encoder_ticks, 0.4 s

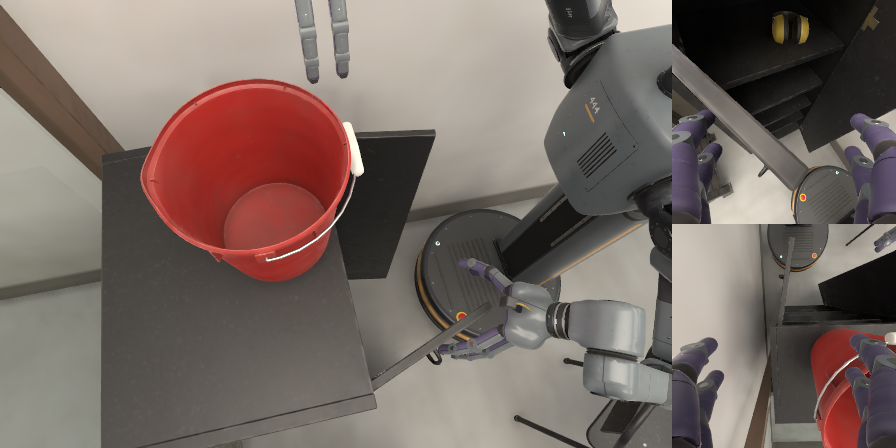R joints 147 -14 144 39 33 115 79, 661 -148 1533, 0 0 -100, 0 100 0, 151, tips 22 -87 176, 22 87 176, -22 87 176, -22 -87 176. L joints -13 39 38 140 -104 93 -98, 464 259 1166, 57 -39 -72, -50 -86 7, 151, tips 22 87 175, 22 -90 175, -22 -88 176, -22 88 176. Torso joints 709. Camera 737 381 2012, -7 -39 -92, -98 21 -1
3720,1883,3686,2496,2421,3358,2951,151,22,-87,176,22,87,176,-22,87,176,-22,-87,176,1895,2489,2485,3645,859,3110,931,151,22,87,175,22,-90,175,-22,-88,176,-22,88,176,709

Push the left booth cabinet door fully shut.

3721,1882,3687,2500,2421,3356,2950,151,22,-87,176,22,87,176,-22,87,176,-22,-87,176,2010,2557,2283,3647,765,3037,1053,151,22,87,175,22,-86,176,-22,-88,176,-22,88,176,710
